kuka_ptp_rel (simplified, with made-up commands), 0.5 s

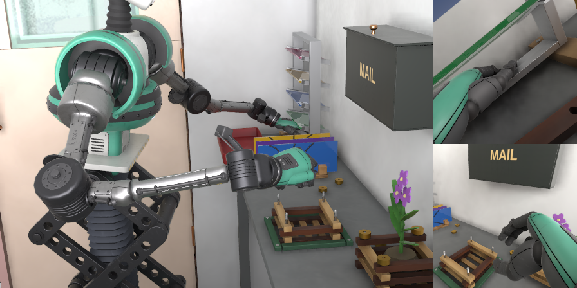R joints -6 54 18 104 118 -59 -30, 454 -297 213, 7 70 -71, 84 34 43, 32, tips 15 23 125, 24 71 126, 6 70 125, -10 40 66, -22 39 59. L joints 33 39 25 33 79 -53 -78, 537 603 -9, 34 -11 -93, -93 7 -35, 10, tips 67 -89 86, 29 -110 120, 6 -117 127, -18 -109 121, -41 -94 104. Torso joints 248. Base. Camera 402 -1432 641, -8 95 -29, 100 7 -4

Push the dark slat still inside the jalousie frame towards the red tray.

R: PTP_REL {A1 0.03, A2 -0.07, A3 -0.15, A4 -0.12, A5 -0.04, A6 0.00, A7 -0.12}
R: GRIP(32.6)
L: PTP_REL {A1 -1.93, A2 -0.39, A3 -1.07, A4 3.35, A5 -0.40, A6 -1.72, A7 1.44}
L: GRIP(10.4)
L: SET_thumb({thumb_x 2.0, thumb_y 1.4, thumb_z 0.6})
SET_torso({t1 0.9})
